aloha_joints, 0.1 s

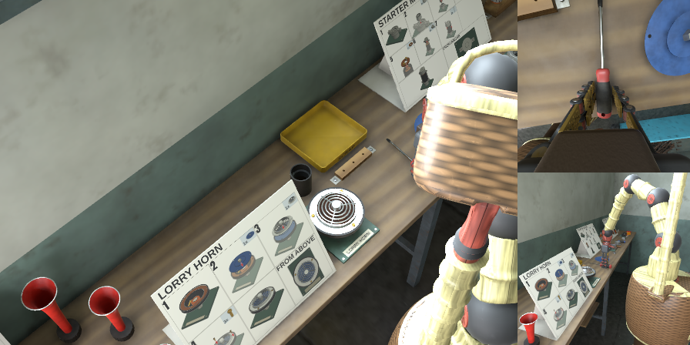R joints 19 28 32 90 0 30 -35, 566 -188 23, 0 0 -100, 26 -96 0, 37. Torso joints 255. Base. Camera -312 505 1552, 56 -14 -82, -34 -94 -7
[0.339, 0.490, 0.555, 1.571, 0.001, 0.519, -0.607, 0.28, 0.255, 0.000, 0.000, 0.000]

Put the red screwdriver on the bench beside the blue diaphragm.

[0.339, 0.489, 0.555, 1.572, 0.001, 0.517, -0.607, 0.37, 0.255, 0.000, 0.000, 0.000]
